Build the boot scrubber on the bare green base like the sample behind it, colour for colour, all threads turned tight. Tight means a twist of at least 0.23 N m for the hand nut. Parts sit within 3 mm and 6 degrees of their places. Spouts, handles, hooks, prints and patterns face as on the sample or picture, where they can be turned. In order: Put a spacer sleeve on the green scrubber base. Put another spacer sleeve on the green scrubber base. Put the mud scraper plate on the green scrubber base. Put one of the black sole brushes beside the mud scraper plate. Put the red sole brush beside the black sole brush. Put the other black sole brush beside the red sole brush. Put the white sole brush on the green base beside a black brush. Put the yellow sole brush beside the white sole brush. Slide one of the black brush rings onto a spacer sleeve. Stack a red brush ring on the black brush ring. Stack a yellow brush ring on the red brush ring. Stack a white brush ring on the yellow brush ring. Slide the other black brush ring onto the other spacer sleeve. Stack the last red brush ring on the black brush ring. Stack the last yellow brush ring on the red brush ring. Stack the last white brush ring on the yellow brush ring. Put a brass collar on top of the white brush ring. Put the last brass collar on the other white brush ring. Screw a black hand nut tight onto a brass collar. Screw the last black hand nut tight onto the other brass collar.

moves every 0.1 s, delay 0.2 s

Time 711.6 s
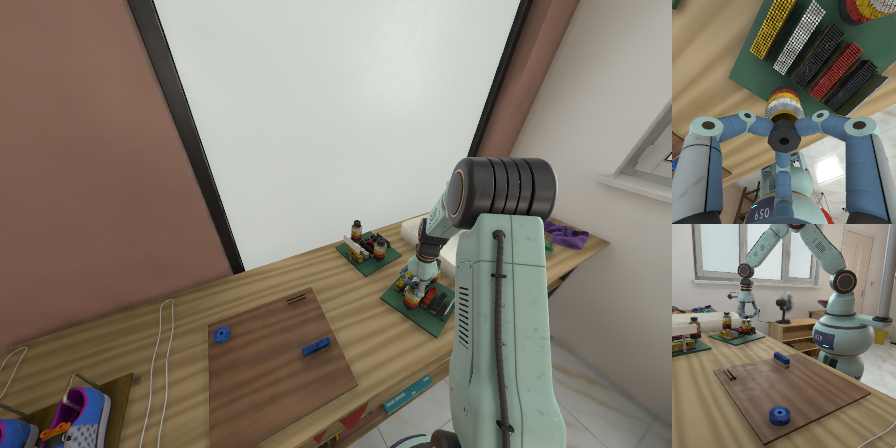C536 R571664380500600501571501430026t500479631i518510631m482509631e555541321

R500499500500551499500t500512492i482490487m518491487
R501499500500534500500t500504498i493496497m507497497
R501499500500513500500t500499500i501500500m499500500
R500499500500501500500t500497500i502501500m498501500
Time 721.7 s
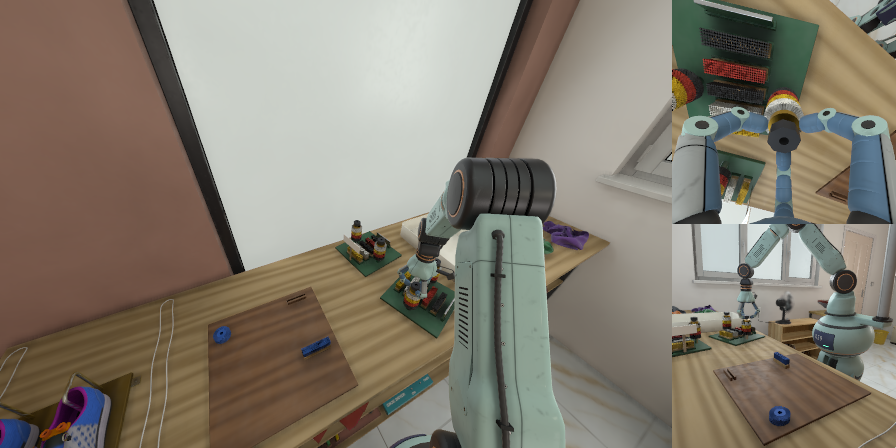C536 R571664380500600500416500445039t500472633i524513632m476513633e555541321

R500500500501487500500i496498500m505498500
R500500500500496500500t500498500i496498500m505497500
Ri496498500m500500499
Rt500499500i499500500m502499499
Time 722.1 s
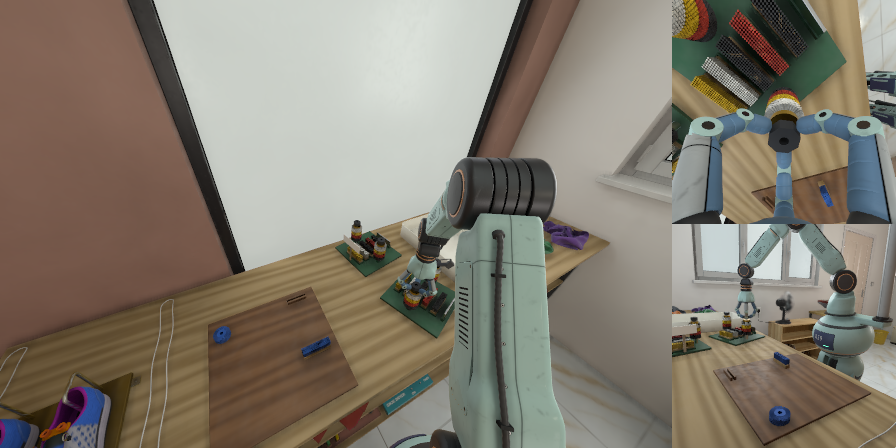C536 R571664380500600500454500411031t500477633i520512632m480512633e555541321

R500500500t500508496i490494494m511494493
Rt500515492i482490487m520489486
R500500500500504500500t500515491i481489485m521489484
R500499500500524500500t500512493i483491487m518490487
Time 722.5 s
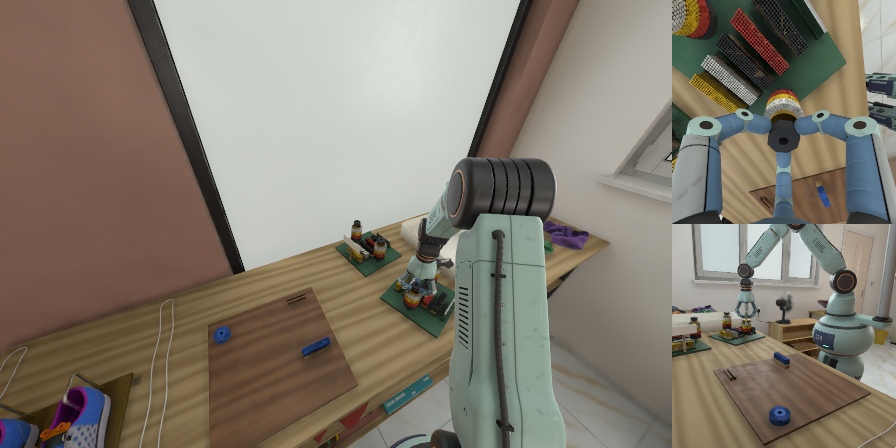C536 R571665380500600500455500411028t500477632i518510632m481511633e555541321

R500499500500544500500
R500499500500553500500t500513493i481491487m519489486
R500499500500556499500t500514491i479490484m521488483
R500499500500555499500t500516490i477489482m523487481
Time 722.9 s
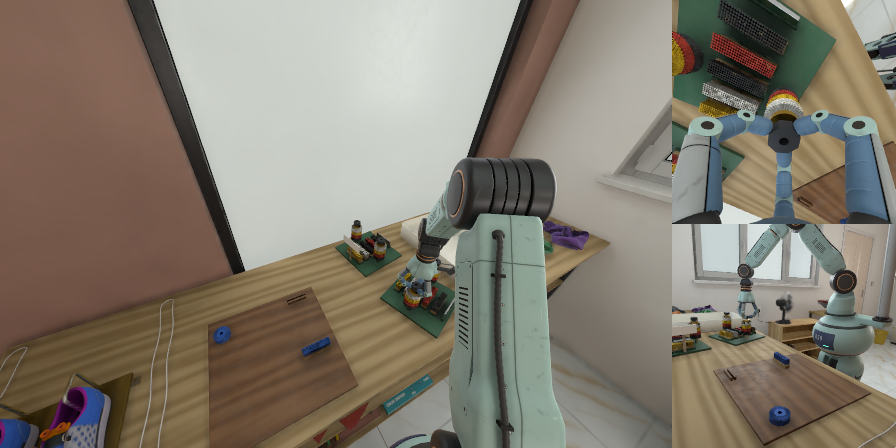C536 R571665380500600500421500439026t500478632i518509632m482511632e555541321

R500499500500556500500t500517489i476488481m524486480
R500499500500555500500
R500499500499556500500
R500499500500555500500
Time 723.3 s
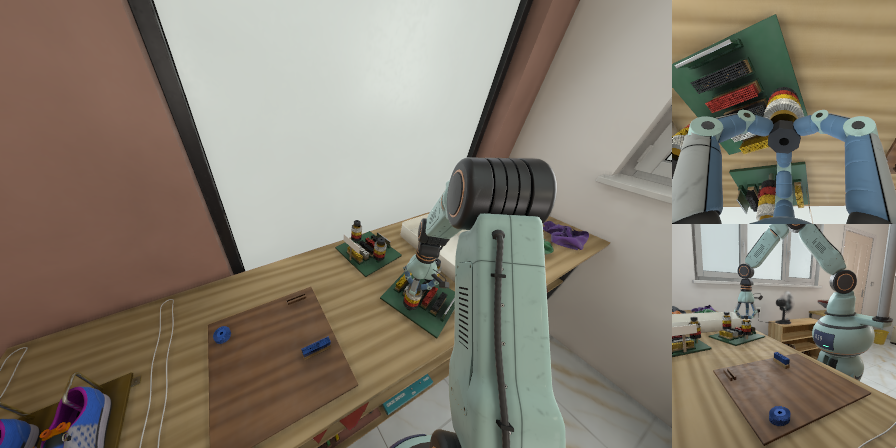C536 R571665380500600500402500518026t500478631i518510632m482511632e555541321

R500499500500554499500
R500499500500556499500
R500499500500556500500
R500499500500555500500
